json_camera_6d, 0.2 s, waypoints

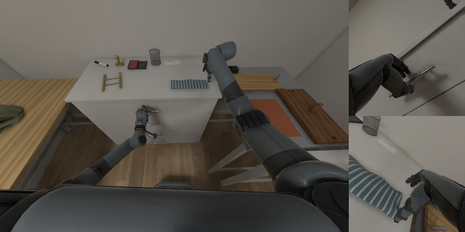R 211 -267 744, 0 57 82, -4 -82 57, 92, tips 17 -8 123, 29 101 125, 6 101 125, -13 40 67. L -190 -27 795, -2 -34 94, 2 94 34, 31, tips 17 -23 123, 26 -71 125, 6 -71 125, -13 -40 67. Base. Head 2 55. Camera 1398, 0 -57 -82
{"right": {"position": [0.211, -0.267, 0.744], "rotation": [-0.999, 0.034, -0.026, -0.042, -0.821, 0.569], "gripper": 0.092, "thumb": [0.017, -0.008, 0.123], "index": [0.029, 0.101, 0.125], "middle": [0.006, 0.101, 0.125], "ring": [-0.013, 0.040, 0.067]}, "left": {"position": [-0.190, -0.027, 0.795], "rotation": [1.000, -0.027, 0.017, 0.019, 0.939, 0.343], "gripper": 0.031, "thumb": [0.017, -0.023, 0.123], "index": [0.026, -0.071, 0.125], "middle": [0.006, -0.071, 0.125], "ring": [-0.013, -0.040, 0.067]}, "base": [0.000, 0.000, 0.000], "head": [0.032, 0.959]}

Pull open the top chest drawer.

{"right": {"position": [0.211, -0.266, 0.744], "rotation": [-0.999, 0.034, -0.026, -0.042, -0.821, 0.569], "gripper": 0.092, "thumb": [0.017, -0.008, 0.123], "index": [0.029, 0.101, 0.125], "middle": [0.006, 0.100, 0.124], "ring": [-0.013, 0.041, 0.066]}, "left": {"position": [-0.191, -0.030, 0.807], "rotation": [0.999, -0.027, 0.018, 0.019, 0.940, 0.340], "gripper": 0.025, "thumb": [0.017, -0.026, 0.124], "index": [0.026, -0.067, 0.125], "middle": [0.006, -0.066, 0.125], "ring": [-0.013, -0.040, 0.067]}, "base": [0.000, 0.000, 0.000], "head": [0.032, 0.959]}
